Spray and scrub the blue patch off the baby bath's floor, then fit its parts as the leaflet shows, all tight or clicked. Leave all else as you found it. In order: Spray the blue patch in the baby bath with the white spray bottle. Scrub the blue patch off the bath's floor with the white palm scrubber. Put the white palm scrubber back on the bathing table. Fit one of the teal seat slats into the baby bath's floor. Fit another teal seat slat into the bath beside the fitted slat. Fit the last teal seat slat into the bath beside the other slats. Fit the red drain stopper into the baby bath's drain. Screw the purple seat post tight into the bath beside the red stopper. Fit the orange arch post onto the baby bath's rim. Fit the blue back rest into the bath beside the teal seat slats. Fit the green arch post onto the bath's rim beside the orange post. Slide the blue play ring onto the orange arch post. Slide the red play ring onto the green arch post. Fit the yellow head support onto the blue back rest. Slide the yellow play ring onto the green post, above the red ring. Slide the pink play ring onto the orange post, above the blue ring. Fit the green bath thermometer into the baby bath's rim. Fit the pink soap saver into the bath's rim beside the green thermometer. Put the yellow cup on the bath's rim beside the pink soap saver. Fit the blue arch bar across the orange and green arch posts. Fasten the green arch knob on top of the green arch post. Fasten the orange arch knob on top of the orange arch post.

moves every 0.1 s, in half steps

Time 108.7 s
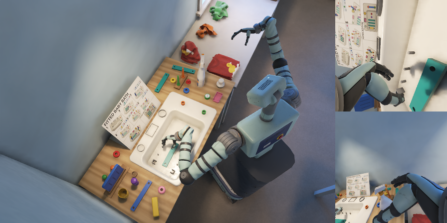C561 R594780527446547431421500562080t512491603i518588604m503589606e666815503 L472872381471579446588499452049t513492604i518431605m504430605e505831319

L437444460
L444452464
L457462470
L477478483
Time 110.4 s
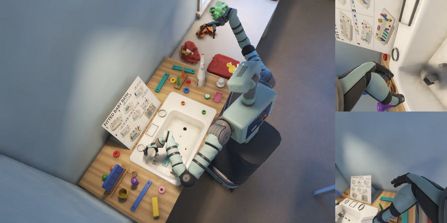C561 R544780543463547420409500542080t512491603i518588604m503589606e618815536 L447860362484578440596499473049t513491604i518431605m504430605e508820313

L508498491
hold
hold
hold
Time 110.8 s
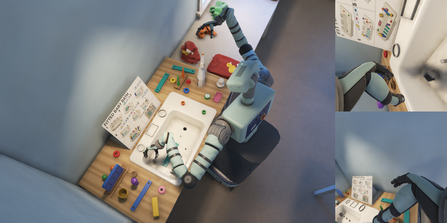C561 R540779542465548419408499540080t512491603i518588604m503589606e614815538 L447860359485579440597500476049t513491604i518431605m504430605e509820313

hold
hold
hold
hold
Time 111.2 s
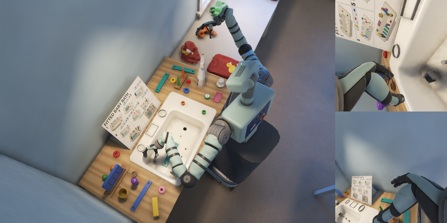C561 R538780543465547419408500540080t512491603i518588604m503589606e614815538 L446860360486578440597499476049t513491604i518431605m504430605e508820313

hold
hold
hold
hold
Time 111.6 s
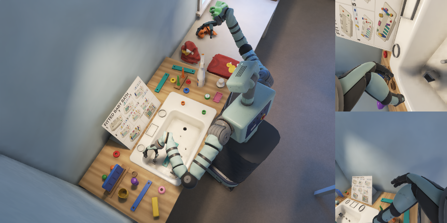C561 R539780542465547419408500540080t512491603i518588604m503589606e614815538 L447860359485578440597500476049t513491604i518431605m504430605e508820313

hold
hold
hold
hold
hold
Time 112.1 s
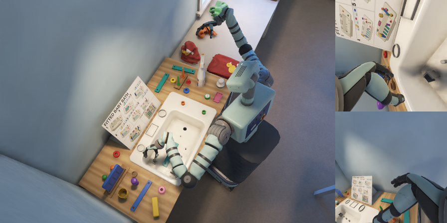C561 R539780543465547419408500540080t512491603i518588604m503589606e614815538 L447860359486578440597500476049t513491604i518431605m504430605e508820313

hold
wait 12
L515510505509504498500t500502500i500498500m499498500
L530520511518506494500
L542528515522508491500
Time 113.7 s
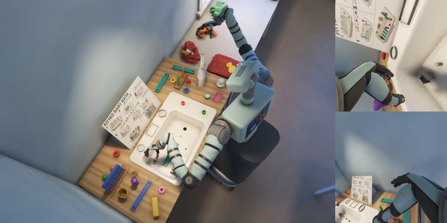C561 R539780543465547419408500540080t512491603i518588604m503589606e614815538 L450862361486583445596499474051t513492604i518429605m503429605e511822311

L549534519527512489500m500499500
L551538519531512490500
L551538519531512488500
L553540520531512488500
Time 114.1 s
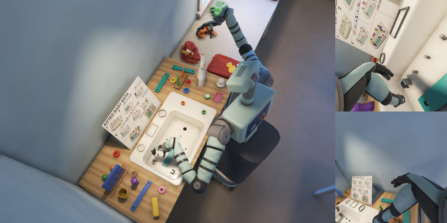C561 R539780543465547419408500540080t512491603i518588604m503589606e614815538 L461871366490593466593498465052t513493604i518429605m503428605e523828307

L553540522531512488500
L551538521531512488500
L549538519531512488500
L544534516527510489500
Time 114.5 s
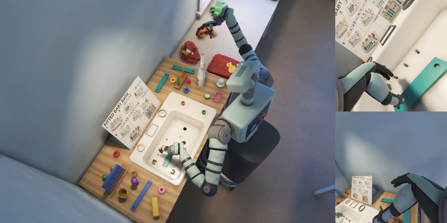C561 R539780543465547419408500540080t512491603i518588604m503589606e614815538 L471878371495599487590499457052t513493604i518429605m503428605e538834305

L536528514522508492500
L521516507513504497500
hold
hold
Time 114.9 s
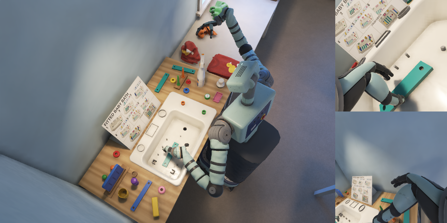C561 R539780543465547419408500540080t512491603i518588604m503589606e614815538 L477883374499600500588501452052t513493604i518429605m503428605e544835304

L500502500
hold
hold
hold
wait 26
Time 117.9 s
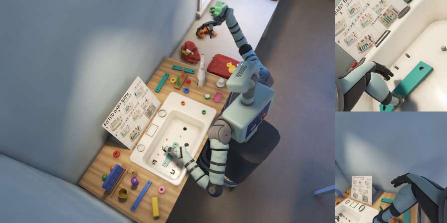C561 R539780543465547419408500540080t512491603i518588604m503589606e614815538 L477883374499600500588501452052t513493604i518429605m503428605e544835304

L500524500500502498500
L496546499500504498500t500497500i500502500m500503500
L496548499500504500500t500494500i500504500m500505500
L500540498i500505500m500505500
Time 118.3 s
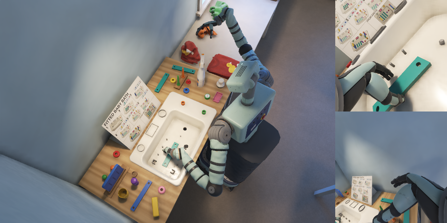C561 R539780543465547419408500540080t512491603i518588604m503589606e614815538 L476890374500600500587500450048t513491604i518430605m503430605e544839306

L502524498t500495500i500505500m500505500
Lt500496500i500505500m500505500
Lt500496500i500505500m500505500
Lt500496500i500505500m500505500
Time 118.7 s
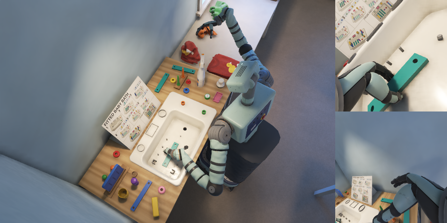C561 R539780543465547419408500540080t512491603i518588604m503589606e614815538 L476893374500600500587500450037t513486604i517436606m503436605e545840307

Lt500496500i500506500m500505500
Lt500501500i500501500m500505500
Lt500498500i500502500m500501500
Lt500490499i500506499m500502499
Lt501483497i500510498m500503499
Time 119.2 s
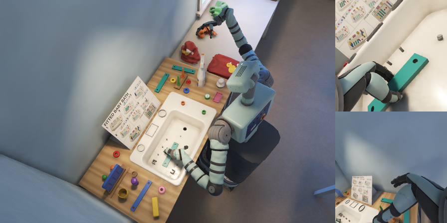C561 R539780543465547419408500540080t512491603i518588604m503589606e614815538 L476893374500600500587500450033t513485605i518440606m503440606e545840307

Lt501482496i500510497m500504498
Lt501482496i500512497m500507498
L500496498
L500472498500506500500i499513497
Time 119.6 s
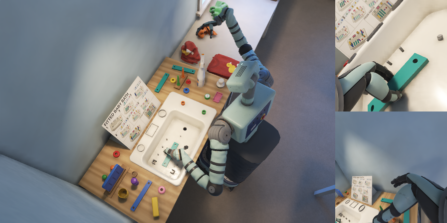C561 R539780543465547419408500540080t512491603i518588604m503589606e614815538 L476893374500600500587500450031t513483605i518440605m503440605e545840307

L500448500500512500500
L502446500500522500500
L502450498500532500500
L500454498500536500500
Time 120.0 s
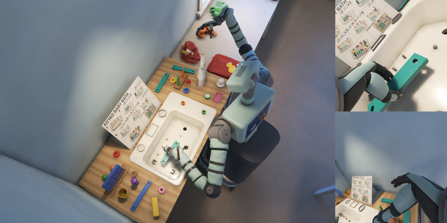C561 R539780543465547419408500540080t512491603i518588604m503589606e614815538 L476881374500600500577500437031t513484605i517440605m503440605e539826302

L498456498500538500500
L500454498500536500500e481450492
Re498494500 L500454498500536500500e494480499
Re498496502 L501456496500536500500e494494501
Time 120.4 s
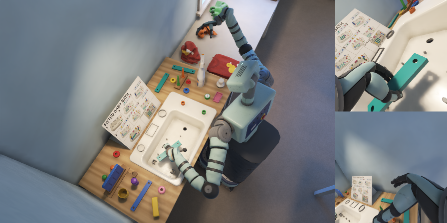C561 R539779543465547419408500540080t512491603i518588604m503589606e614815537 L476870373500600499556499417031t513484605i517440605m503440605e536815300

L501458496500536500500e492504500
L496464489502538500500e489504502
L492476480502538500500
R502502498 L487490473500536500500
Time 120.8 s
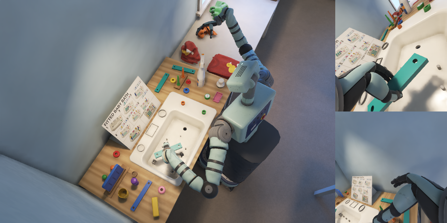C561 R539780543465547419408500540080t512491603i518588604m503589606e614815537 L474862371500600500530500405031t513484605i517440605m503440605e534816300

L486502468500536500500
L489518473500536500500
L494530480498536500500
L496538489498536500500
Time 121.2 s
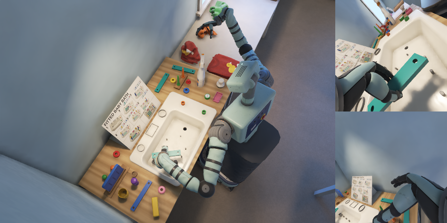C561 R539780543465547419408500540080t512491603i518588604m503589606e614815537 L472865366500600500506500400031t513484605i517440605m503440605e530818302

L501544496500536500500
L502546498500536500500
L500546498500536500500
L500546498500536500500
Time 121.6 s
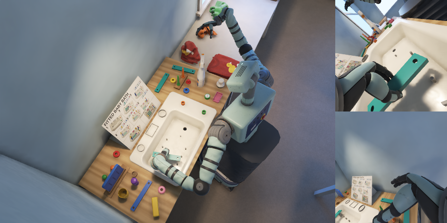C561 R539780543465548419408500540080t512491603i518588604m503589606e614815537 L471876365501600500474500403031t513484605i517440605m503440605e523822305

L502544498500534502500
L502536498498528502500
L502526498498520500500
L502514498500510500500
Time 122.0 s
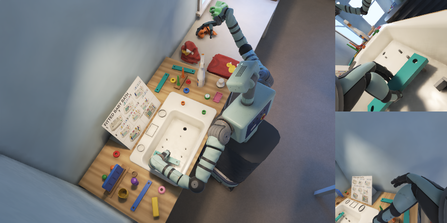C561 R539780542465548419408500540080t512491603i518588604m503589606e614815537 L471883364500600500455500411031t513484605i517440605m503440605e518826309

hold
hold
hold
hold
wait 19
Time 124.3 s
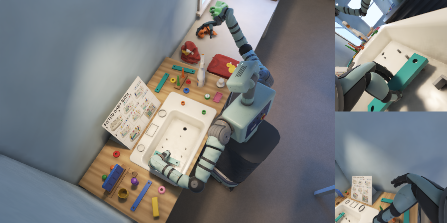C561 R539780543465548419408500540080t512491603i518588604m503589606e614815537 L471884364500600500453500412031t513484605i517440605m503440605e518826309

L504504501500504500500
L506508499500508500500
L506508499500508500500
L504506501
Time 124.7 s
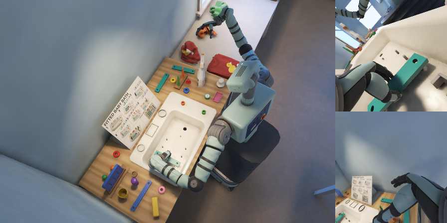C561 R539780543465548419408500540080t512491603i518588604m503589606e614815537 L472886364501600500449500414031t513484605i517440605m503440605e518827309

L502506500
L502508500
L502510500
L502512500
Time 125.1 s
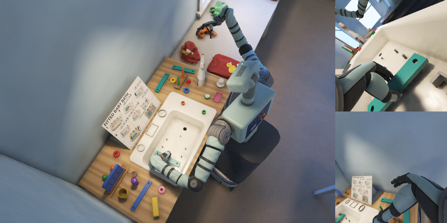C561 R539780543465548419408500540080t512491603i518588604m503589606e614815537 L472888364501600500449500414031t513484605i517440605m503440605e518828310

L502512498
L502510498
L502510500
L502510500
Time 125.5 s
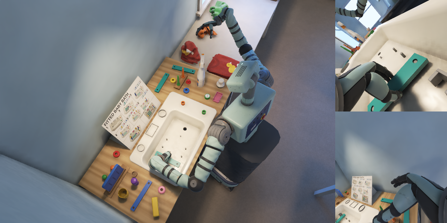C561 R539780542465548419408500540080t512491603i518588604m503589606e614815537 L472890364501600500449500414031t513484605i517440605m503440605e518829310

L502510500
L502510500
L502512498
L502512498
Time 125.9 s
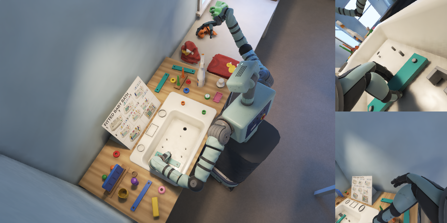C561 R539780543465547419408500540080t512491603i518588604m503589606e614815537 L472892364501600500449500414031t513484605i517440605m503440605e518831311

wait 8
L502502500
hold
Lt500482495i500511497
hold
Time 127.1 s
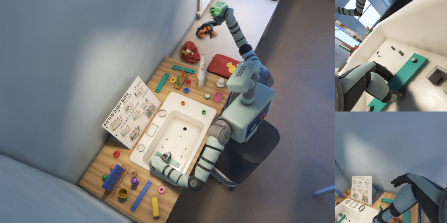C561 R539780543465547419408500540080t512491603i518588604m503589606e614815537 L472893364501600500449500414031t513484605i517440605m503440605e518832311

hold
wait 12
Lt501487498i500508499m500504499
L502498498t500496500i500502500m500501500
Lt500501500i500499500m500499500
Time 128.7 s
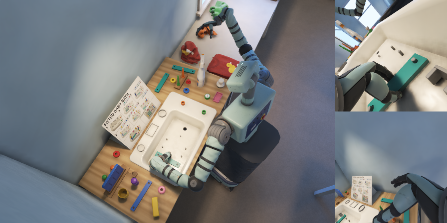C561 R539780543465548419408500540080t512491603i518588604m503589606e614815537 L472893364501600500449500414032t512484604i518440606m503440605e518831311

Lt500501500i500499500m500499500
Lt500502500i500498500m500498500
Lt500502500i500498500m500497500
Lt500506500i500493500m500493500
L502496500t500506500i500492500m500492500
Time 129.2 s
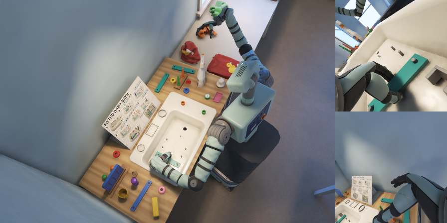C561 R539780543465547419408500540080t512491603i518588604m503589606e614815537 L472893364501600500449500414039t512488605i518436606m503436606e518831311

L503474505
L507452516502496500500t501500500i500499500m500499500
L518452549502492500500t500502500i500498500m501497500
L528464580500488500500
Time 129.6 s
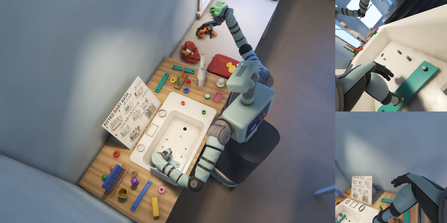C561 R539780542465548419408500540080t512491603i518588604m503589606e614815537 L474884369500600500451500413048t513491605i518431606m503431606e518827310

L531474595500486500500
L530478598500484500500
L528478600502482500500
L526474600502482500500e457504528
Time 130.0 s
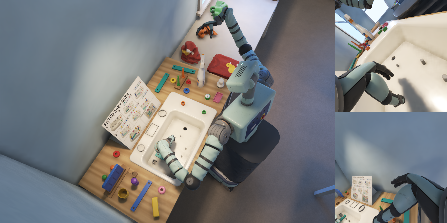C561 R539780543465548419408500540080t512491603i518588604m503589606e614815537 L480879391500600499462499407052t512493605i518429606m504428606e511826313

L518466598502482500500e447500538
L510458598502482500500
L502452597502480500500
L494448593502478500500
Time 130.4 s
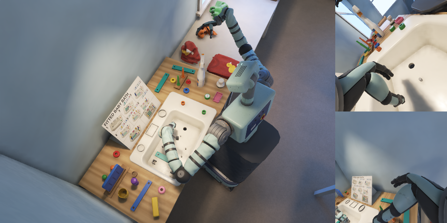C561 R539780543465548419408500540080t512491603i518588604m503589606e614815538 L482871410500600499474499403052t512493605i518429606m504428606e498824322

L489442590504478501500
L486440585504480501500e445492568
L482440584502480500500e445494576
L480438586502478500500e447494583
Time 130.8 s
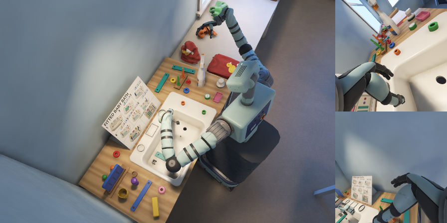C561 R539780543465548419408500540080t512491603i518588604m503589606e614815538 L479857432500600499492499400052t512493605i518429606m504428606e485821337

L482438584502478500500e453494588
L482438584502480500500
L482438584502480500500
L482438584502480500500
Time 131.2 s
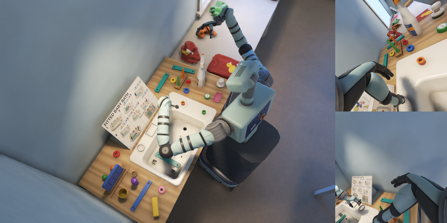C561 R539780543465548419408500540080t512491603i518588604m503589606e614815538 L474843451500600499508499400052t512493605i518429606m504428606e476818357

L482440584502480500500
L482440584502478502500
L482444584502476502500
L481450588502474500500
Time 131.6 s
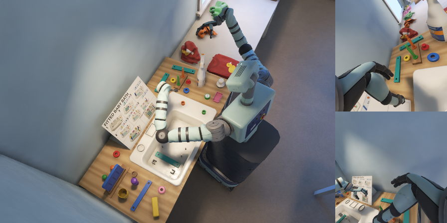C561 R539780543465547419408500540080t512491603i518588604m503589606e614815538 L470829470500600500524500403052t512493605i518429606m504428606e472812378

L480472586502470500500
L477496581502466502500
L478522567502464502500
L480542555502462502500
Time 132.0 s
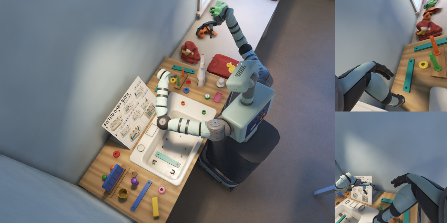C561 R539780543465547419408500540080t512491603i518588604m503589606e614815538 L466826487501600500545499411052t512493605i518429606m504428606e474808397

L480560545502462502500
L482572537502464502500
L482576535502464502500
L482578535500462502500
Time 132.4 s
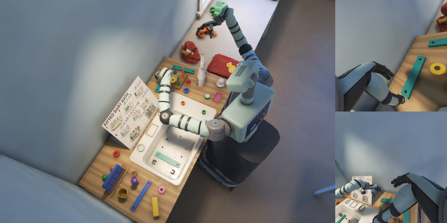C561 R539780543465547419408500540080t512491603i518588604m503589606e614815538 L461842498500600500571500429052t512493605i518429606m504428606e478813407

L483580533500462502500
L485578534502464500500
L486568528502468500500
L490556520500474502500
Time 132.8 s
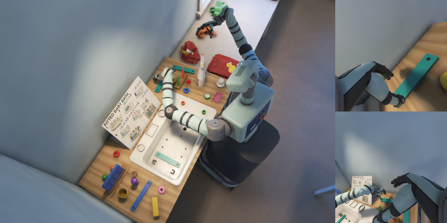C561 R539780543465547419408500540080t512491603i518588604m503589606e614815538 L457856505500600500586500448052t512493605i518429606m504428606e484819419

L494532511500486502500
hold
L501504496
hold
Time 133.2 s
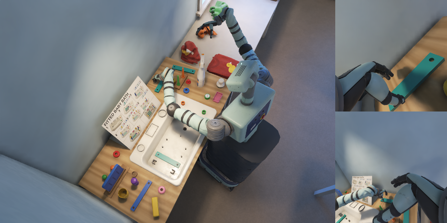C561 R539780543465547419408500540080t512491603i518588604m503589606e614815538 L456861508500600500590500456052t512493605i518429606m504428606e487820422

hold
hold
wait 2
L499500494
hold
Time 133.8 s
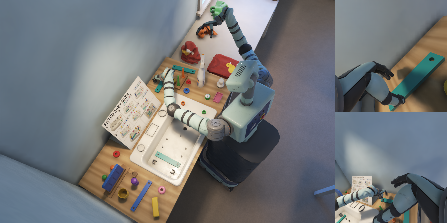C561 R539780543465547419408500540080t512491603i518588604m503589606e614815538 L456861507499600500590500456052t512493605i518429606m504428606e487820422

hold
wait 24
L503504497
L503522497
L501542496t500497500i500501500m500503500
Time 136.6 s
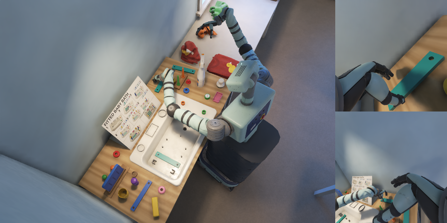C561 R539780543465547419408500540080t512491603i518588604m503589606e614815538 L456863507500600500590500456052t512493605i518429606m504428606e487821422

L500546498t500495500i500504500m500505500
L500540498502500498500m500505500
L501524496t500495500i500504500m500506500
Lt500496500i500505500m500506500
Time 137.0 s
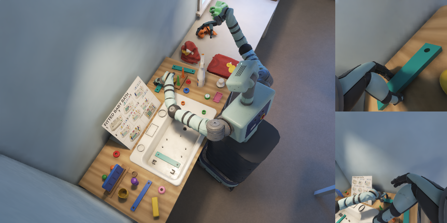C561 R539780543465547419408500540080t512491603i518588604m503589606e614815538 L456871507500600500590500456044t513489605i518432606m504432606e488825422

Lt500496500i500505500m500506500
Lt500496500i500506500m500506500
Lt500496500i500506500m500506500
Lt500501500i500507500m500501500
